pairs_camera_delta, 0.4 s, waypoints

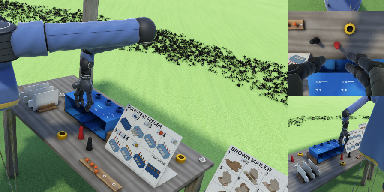R -351 57 1792, -14 89 43, -66 -41 63, 48, tips 0 -36 176, 15 34 178, -15 34 178. Base. Camera 1093, 14 -89 -43

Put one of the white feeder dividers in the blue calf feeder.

position x=-26 y=+137 z=+67 rotation rx=+0.2 ry=+0.0 rz=+0.1 grip=+1 thumb thumb_x=+0 thumb_y=+0 thumb_z=+0 index index_x=+0 index_y=+0 index_z=+0 middle middle_x=+0 middle_y=+0 middle_z=+0 | base forward=+0 left=+0 turn_left=+0.0
